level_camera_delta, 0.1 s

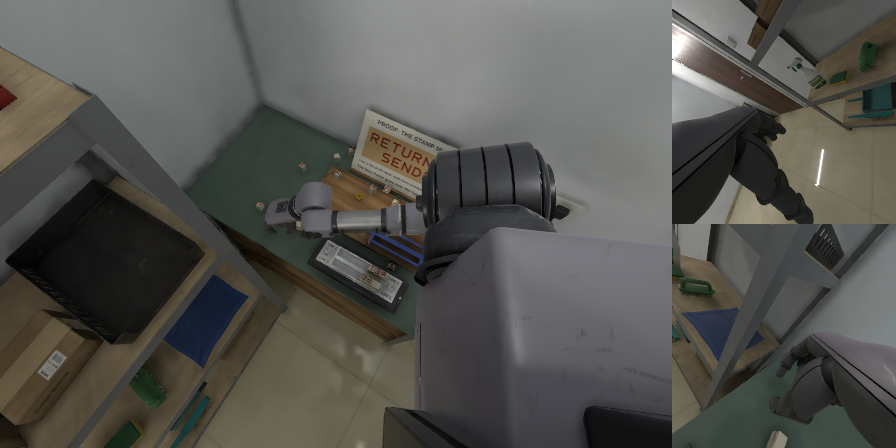R -164 853 358, -4 100 -2, -99 -4 14, 15, tips 15 26 124, 22 68 126, 5 43 74, -11 40 66, -27 38 60. L -149 819 -324, -3 94 -34, 96 13 26, 96, tips 15 12 123, 26 -105 124, 5 -106 125, -16 -106 122, -40 -102 103. Base. Head -83 66. Camera 1751, 0 91 41, 100 0 0

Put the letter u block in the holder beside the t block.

R464507550501527500499t500500500i500500499m500500500r500500500l500500500 L500500500t500500500r500500500 B500500500
